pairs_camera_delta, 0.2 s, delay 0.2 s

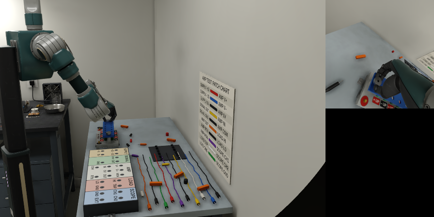R -317 63 1871, 0 96 26, 99 -3 12, 18, tips 15 29 124, 24 63 125, 6 61 125, -10 43 56, -22 41 51. Base. Camera 627, -1 -97 -26

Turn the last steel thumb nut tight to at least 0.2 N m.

position x=+0 y=+0 z=+0 rotation rx=-0.1 ry=-21.4 rz=-5.6 grip=+7 thumb thumb_x=+0 thumb_y=-3 thumb_z=+0 index index_x=+0 index_y=+4 index_z=+0 middle middle_x=+0 middle_y=+3 middle_z=+0 ring ring_x=+0 ring_y=+0 ring_z=+0 little little_x=+1 little_y=+0 little_z=+0
